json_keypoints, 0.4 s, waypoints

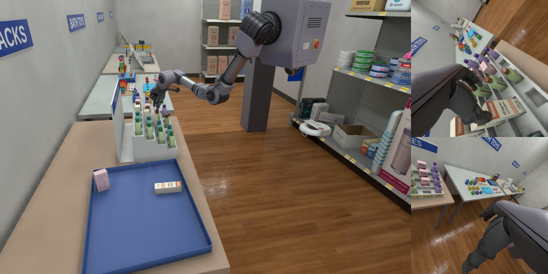R 432 -248 468, 0 0 -100, 100 0 0, 96, tips 15 -12 123, 26 105 124, 5 106 125, -16 106 122, -40 102 103. L 637 290 224, 15 30 -94, -87 48 1, 60, tips 15 -9 125, 24 -83 126, 5 -84 126, -11 -40 66, -27 -38 59. Base. Camera -573 1117 742, 62 -64 -44, -71 -71 3
{"right": {"points": [432.4, -248.4, 588.1, 374.4, -248.2, 468.1, 490.4, -248.2, 468.1], "thumb": [15.0, -12.0, 123.1], "index": [25.9, 105.4, 124.4], "middle": [5.0, 106.3, 125.3], "ring": [-16.1, 106.2, 121.7], "little": [-39.7, 102.0, 103.2]}, "left": {"points": [619.4, 254.4, 337.4, 602.4, 309.5, 224.8, 672.2, 270.9, 223.6], "thumb": [14.9, -8.8, 124.6], "index": [23.8, -83.4, 125.7], "middle": [5.0, -83.8, 125.5], "ring": [-11.3, -40.1, 65.8], "little": [-27.1, -37.8, 59.0]}, "base": [0.0, 0.0, 0.000]}

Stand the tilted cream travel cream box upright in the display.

{"right": {"points": [432.6, -248.2, 588.1, 374.6, -248.2, 468.1, 490.6, -248.2, 468.0]}, "left": {"points": [611.0, 276.0, 322.6, 597.4, 333.7, 211.0, 664.7, 291.8, 209.3], "thumb": [15.0, -9.8, 124.6], "index": [23.8, -83.8, 125.7], "middle": [5.0, -84.2, 125.5], "ring": [-11.5, -40.1, 65.9], "little": [-27.2, -37.9, 59.1]}}
